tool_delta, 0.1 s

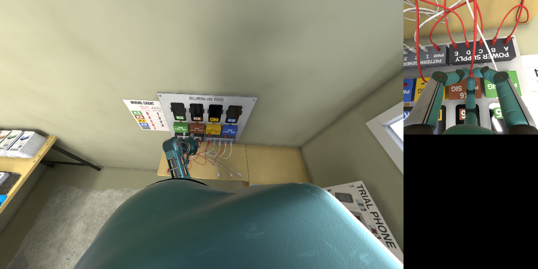R -57 708 414, 7 67 74, -78 -42 46, 9, tips 0 -12 151, 11 6 151, -12 7 151. Base. Head -30 57. Camera 909, 0 84 54, 100 0 0

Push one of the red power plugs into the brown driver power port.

R485507509497501488491t501513493i484487489m513493492 B500500500
